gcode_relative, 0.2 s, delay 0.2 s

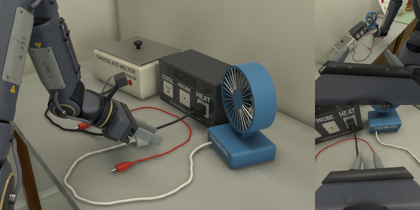R 499 -194 868, 64 -49 -59, -60 -80 0, 34. L 288 232 1211, 51 -73 -46, -86 -38 -34, 110. Camera -118 -667 1347, 71 53 -46, 58 -82 -4

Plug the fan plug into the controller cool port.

T1 G91 G1 X5.8 Y7.0 Z-0.4
T2 G91 G1 X0.2 Y0.3 Z-0.1
